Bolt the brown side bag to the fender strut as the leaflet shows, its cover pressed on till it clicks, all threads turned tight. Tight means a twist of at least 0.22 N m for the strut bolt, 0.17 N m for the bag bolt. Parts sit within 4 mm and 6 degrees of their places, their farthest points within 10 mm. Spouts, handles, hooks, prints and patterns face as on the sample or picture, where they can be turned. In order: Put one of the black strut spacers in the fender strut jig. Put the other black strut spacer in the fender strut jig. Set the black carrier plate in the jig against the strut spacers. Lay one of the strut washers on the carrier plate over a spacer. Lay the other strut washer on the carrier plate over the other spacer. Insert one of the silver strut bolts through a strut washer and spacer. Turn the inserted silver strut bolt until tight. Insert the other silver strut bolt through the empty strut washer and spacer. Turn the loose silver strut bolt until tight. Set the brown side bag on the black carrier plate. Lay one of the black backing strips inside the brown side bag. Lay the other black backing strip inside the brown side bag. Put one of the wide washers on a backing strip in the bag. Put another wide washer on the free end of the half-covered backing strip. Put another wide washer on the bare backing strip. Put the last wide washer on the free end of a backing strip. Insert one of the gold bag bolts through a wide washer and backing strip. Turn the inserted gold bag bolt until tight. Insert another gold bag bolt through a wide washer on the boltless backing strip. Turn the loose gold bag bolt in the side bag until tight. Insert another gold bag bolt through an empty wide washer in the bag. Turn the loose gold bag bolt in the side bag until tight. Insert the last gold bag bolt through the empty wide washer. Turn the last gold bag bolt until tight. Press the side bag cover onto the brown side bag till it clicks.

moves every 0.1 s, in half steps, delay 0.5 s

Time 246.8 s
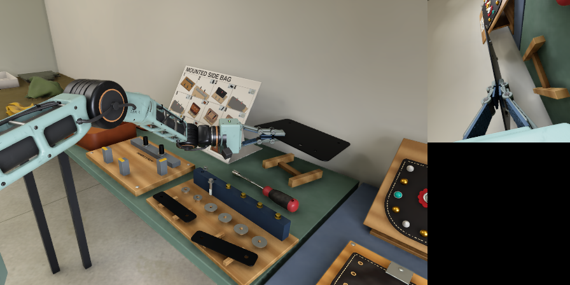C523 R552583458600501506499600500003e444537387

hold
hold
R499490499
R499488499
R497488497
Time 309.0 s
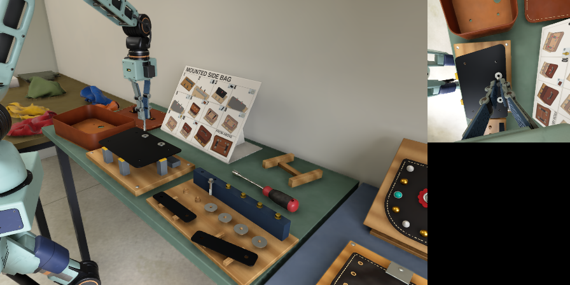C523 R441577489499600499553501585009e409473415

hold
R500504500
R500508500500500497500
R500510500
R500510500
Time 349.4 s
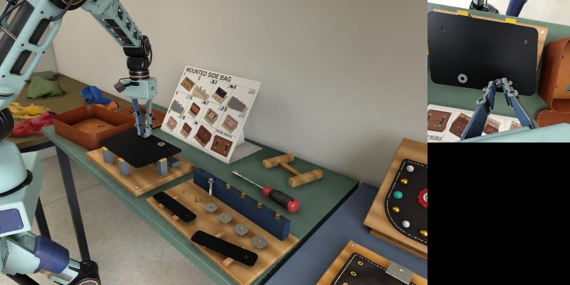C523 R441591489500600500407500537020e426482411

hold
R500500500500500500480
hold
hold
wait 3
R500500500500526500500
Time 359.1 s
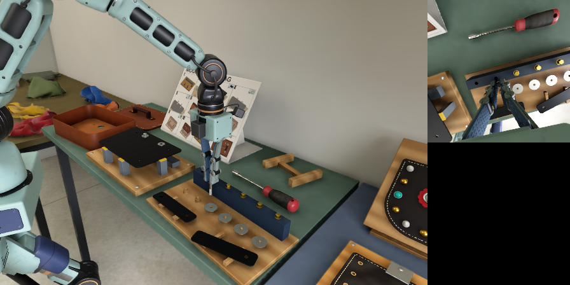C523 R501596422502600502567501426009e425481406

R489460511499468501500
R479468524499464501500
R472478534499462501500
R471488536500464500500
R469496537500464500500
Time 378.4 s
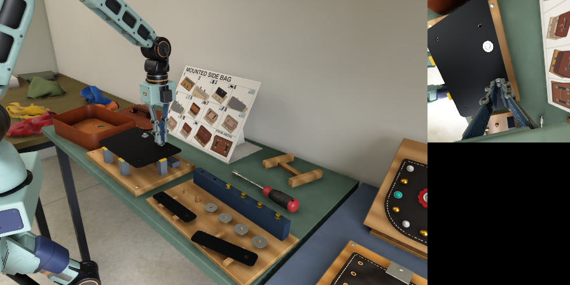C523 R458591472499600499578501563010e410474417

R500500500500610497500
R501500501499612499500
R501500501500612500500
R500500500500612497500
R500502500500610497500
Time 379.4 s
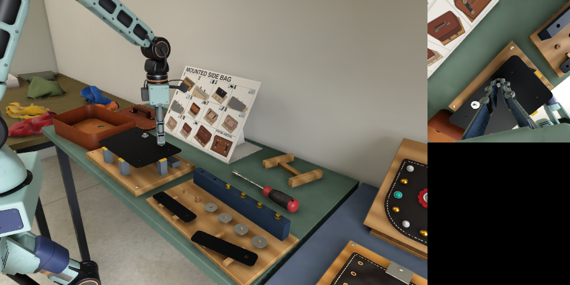C523 R458591472499600499526500404010e403473424

R500502500500586497500
R500500500500542497500
R500500500500510500500
hold
hold
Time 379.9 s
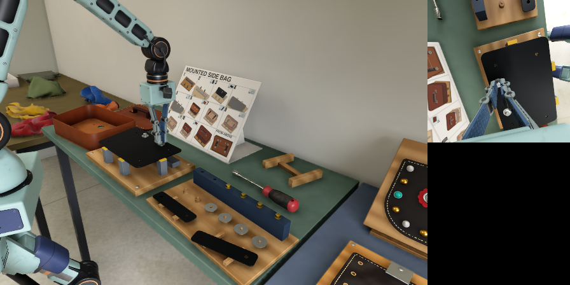C523 R458591473499600499422499437010e400473428

R500500500500498500510
hold
hold
hold
R500502500500492500500
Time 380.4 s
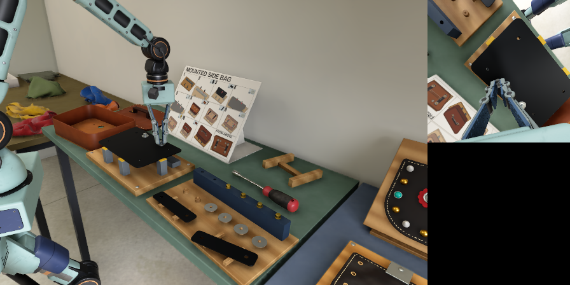C523 R458591473499600499404499472010e399474429

R500500500503478500500
R500500500503450500500
R500500500501418499500
R500500500500400500500
R501500499500394500500
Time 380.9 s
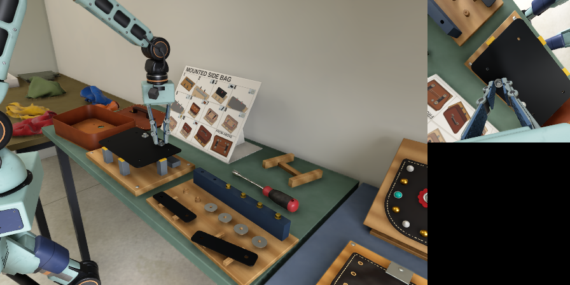C523 R458591473499600499404499471020e399474429

R501500501500392500500
R500500500500392500500
R500500500500392500500
R500500500500392500500
R500500500500392500500
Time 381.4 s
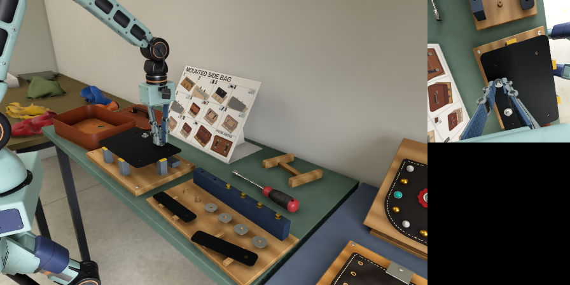C523 R458591473500600500435500424020e401473427

R500500500500394500500
R500500500500394500500
R500500500500392500500
R500500500500394500500
R500500500500394500500
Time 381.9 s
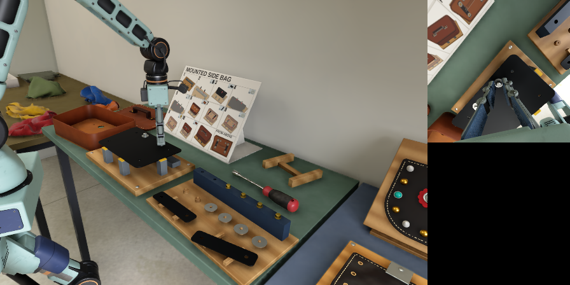C523 R458591473500600501530501405020e404473423

R500500500500392500500
R500500500500394500500
R500500500500394500500
R500500500500394500500
R500500500500392500500
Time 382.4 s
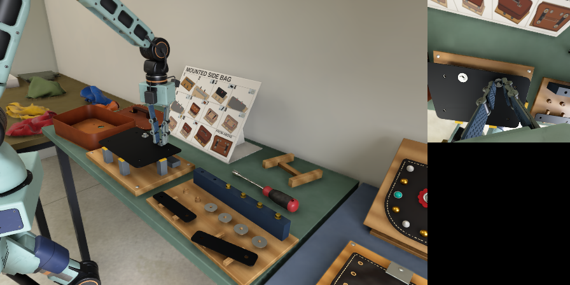C523 R458591473500600501597500475020e406473420

R500500500500394500500
R500500500500416500500
R500500500500460500500
hold
hold
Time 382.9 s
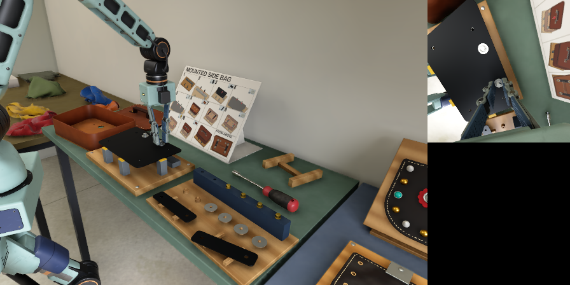C523 R458591473499600501572500569020e410474416

hold
R500500500500500500488
hold
hold
hold
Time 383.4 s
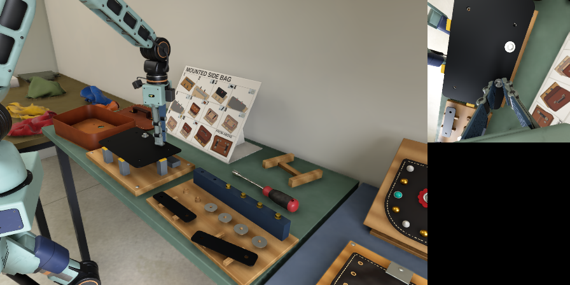C523 R458591473499600501522500597020e412475413

hold
hold
R500502500500526500500
R500502500500570500500
R500502500500600500500
R500502500500608500500
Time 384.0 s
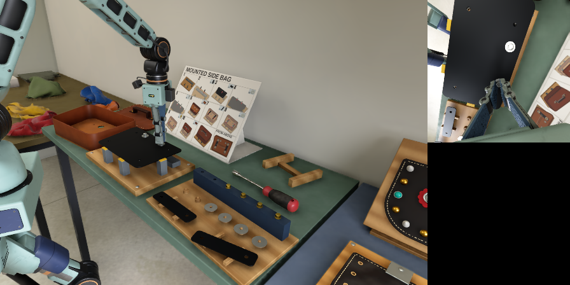C523 R458591472499600500522500597010e412474413

R500502500500612500500
R500502500500612500500
R500502500500612500500
R500502500499610501500
R500502500499610501500
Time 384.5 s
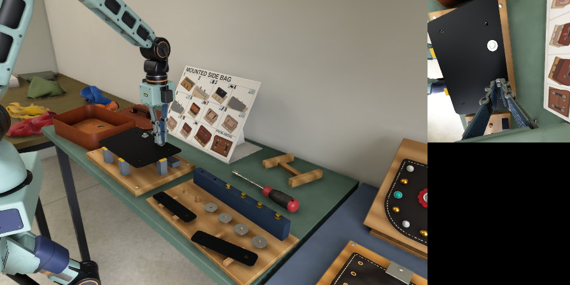C523 R458591472499600501570500571010e411474415

R500502500500610500500
R500502500500610500500
R500502500500610500500
R500502500500610500500
R500502500500610500500
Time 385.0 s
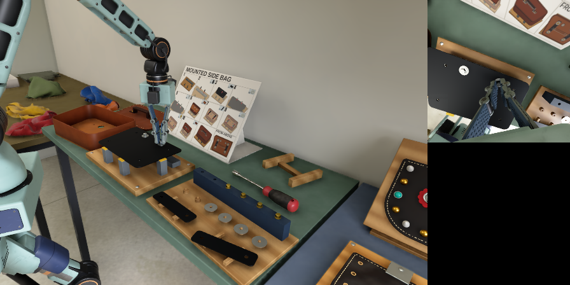C523 R458591472499600501599501485010e407473419

R500502500499612501500
R500502500499610501500
R500502500500610500500
R500502500500610500500
R500502500500610500500
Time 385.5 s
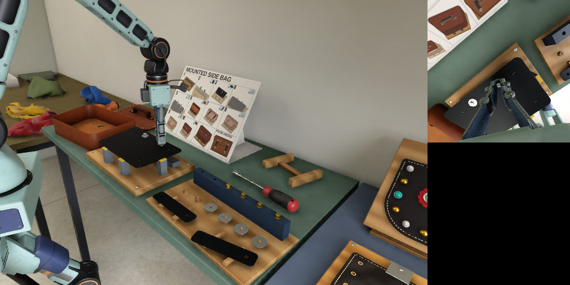C523 R458591472499600501526501404010e404473423

R500502500500610500500
R500502500500586500500
R500502500500542500500
hold
hold
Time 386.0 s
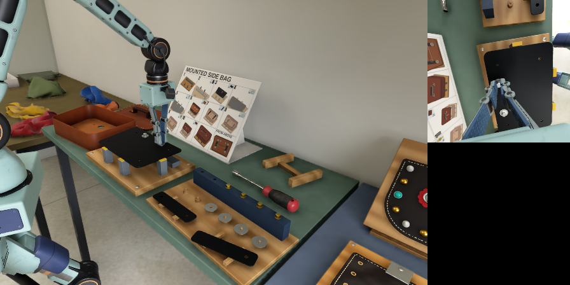C523 R458591472499600501430500428010e401473427

R500502500500498500510
hold
hold
R501502501
R501500501500492500500
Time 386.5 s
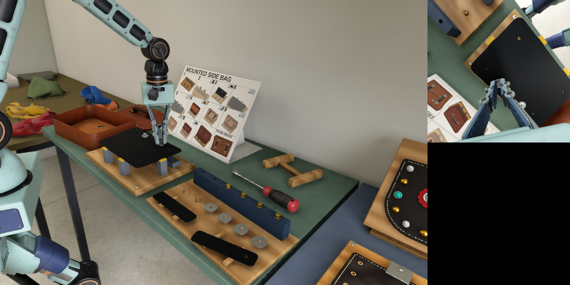C523 R458591472499600501404500471010e399473428

R500500500499454499500
R500500500499412499500
R500500500500392500500
R500500500500388500500
R500498500501390499500
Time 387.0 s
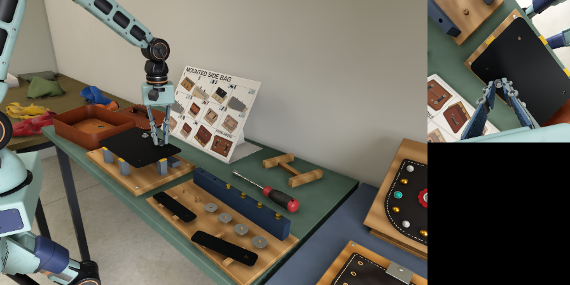C523 R458591473499600501405500470020e399473429

R500498500501390499500
R500500500500388500500
R500500500500390500500
R500500500500390500500
R500500500500390500500
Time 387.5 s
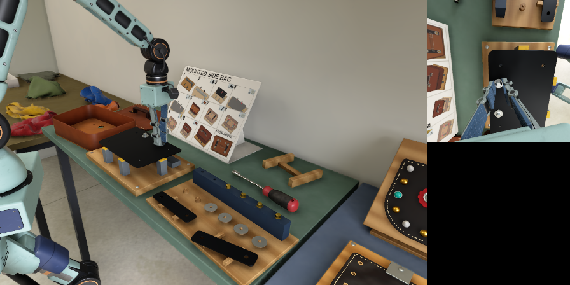C523 R458592473500600501460500408020e401473426

R500500500500390500500
R500500500501388499500
R500500500501390499500
R500500500501390499500
R500500500500390500500
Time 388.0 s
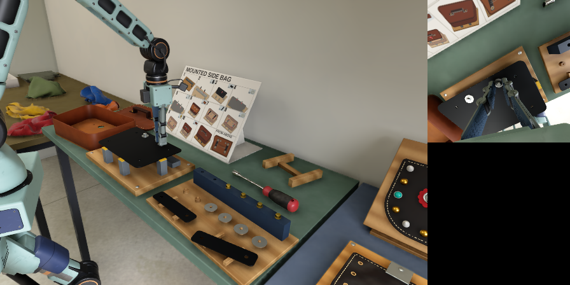C523 R458591472500600501559501419020e404473422

R500500500499390499500
R501502501501390499500
R500500500501390499500
R500500500500388500500
R500500500500396500500
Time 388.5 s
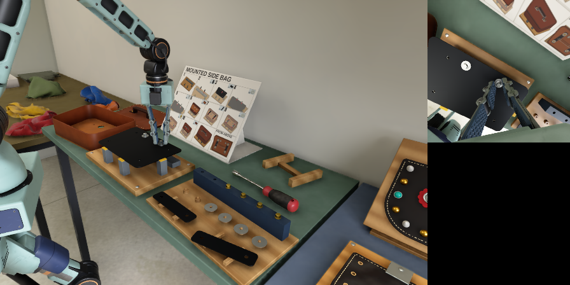C523 R458591472499600502599500511020e407473418

R500500500500436500500
R499500499500478500500
hold
hold
R500500500500502500488
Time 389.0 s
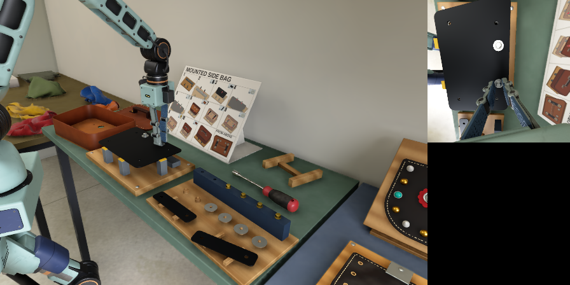C523 R458591473499600502540499592020e412474414

hold
hold
hold
R501502501501502499500
R501502501500516497497
R501502501499534499500
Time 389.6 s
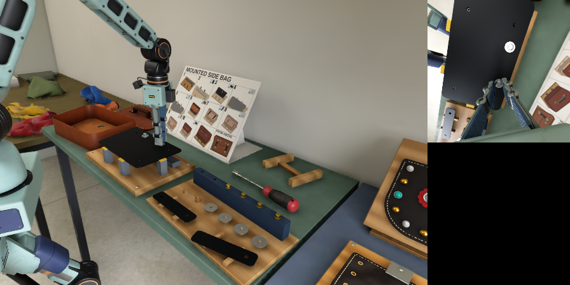C523 R458591472498600501523499597020e413475413

R501502501499566499500
R501502501499596499500
R501502501500608500500
R500502500500610500500
R500502500500612500500
